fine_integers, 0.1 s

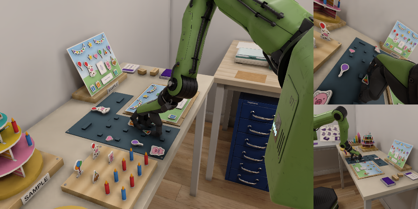R 435 -328 -3, 6 7 -100, 94 -33 3, 23, tips 17 21 106, 16 74 108, 6 44 74, -10 40 66. Base. Camera 230 346 522, 21 -84 -51, -97 -24 -1
43463,-32764,-318,-25397,-17982,-1365,2304,1682,2066,10647,1640,7371,10765,646,4369,7386,-971,3996,6556,0,0,0

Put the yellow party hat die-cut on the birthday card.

43458,-32770,-338,-25388,-18021,-1451,2152,1680,2307,10646,1634,7123,10762,646,4372,7350,-971,3993,6483,-3,0,4
